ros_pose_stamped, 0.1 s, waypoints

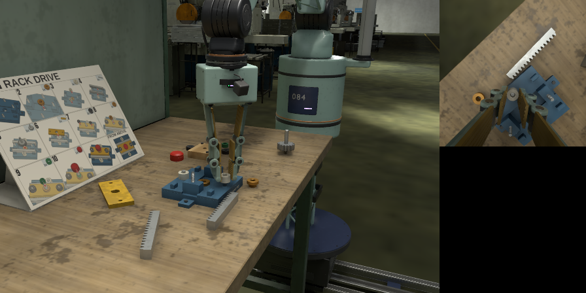R 1020 30 65, 0 0 -100, 65 -76 0, 24. Base. Camera 1849 387 401, -87 -39 -30, -41 91 1
pose: {position: {x: 1.0196, y: 0.0299, z: 0.0652}, orientation: {x: -0.939, y: -0.344, z: 0.002, w: 0.001}}
gripper: {position: 0.0244}
base: {forward: 0.0000, left: 0.0000, turn_left: 0.000}

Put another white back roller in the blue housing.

pose: {position: {x: 1.0196, y: 0.0299, z: 0.0552}, orientation: {x: -0.939, y: -0.344, z: 0.000, w: -0.002}}
gripper: {position: 0.0149}
base: {forward: 0.0002, left: 0.0004, turn_left: 0.000}
